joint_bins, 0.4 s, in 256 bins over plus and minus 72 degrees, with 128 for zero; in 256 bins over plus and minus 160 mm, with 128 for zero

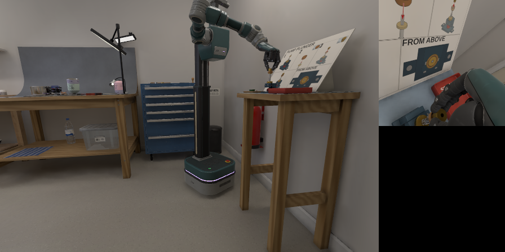R joints 97 41 -114 105 -129 55 -102, 591 -97 992, 0 1 -100, 100 6 0, 9, tips 15 33 124, 24 53 125, 6 63 126, -10 40 65, -21 39 59. Torso joints 774. Base. Camera 1119 -1040 884, -79 58 -20, 59 80 -2

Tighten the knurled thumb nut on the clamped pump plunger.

122 106 136 111 142 181 194 0 127 132 127 128 127 127 128 126 127 128 128 126 129 129 126 130 128 128 128
